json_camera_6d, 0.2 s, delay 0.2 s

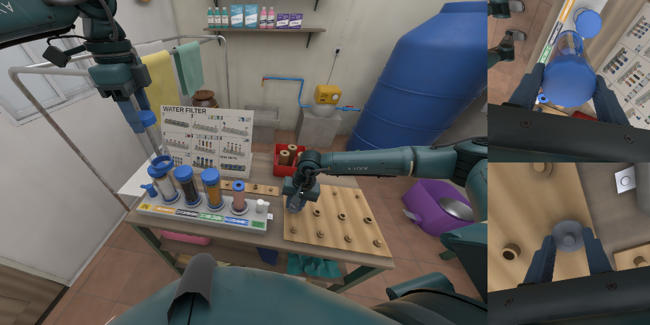R 185 158 596, -1 75 66, -96 -19 21, 34. L -237 -99 384, 0 74 67, -11 -66 74, 57. Base. Head -13 42. Camera 560, 0 -74 -67
{"right": {"position": [0.185, 0.158, 0.596], "rotation": [-0.285, 0.633, -0.719, -0.959, -0.195, 0.208], "gripper": 0.034}, "left": {"position": [-0.237, -0.099, 0.384], "rotation": [-0.994, 0.076, -0.081, -0.111, -0.663, 0.740], "gripper": 0.057}, "base": [0.000, 0.000, 0.000], "head": [-0.224, 0.733]}

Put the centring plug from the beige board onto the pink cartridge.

{"right": {"position": [0.185, 0.158, 0.596], "rotation": [-0.285, 0.633, -0.720, -0.959, -0.194, 0.209], "gripper": 0.000}, "left": {"position": [-0.237, -0.100, 0.383], "rotation": [-0.994, 0.077, -0.081, -0.111, -0.663, 0.740], "gripper": 0.047}, "base": [0.000, 0.000, 0.000], "head": [-0.224, 0.733]}
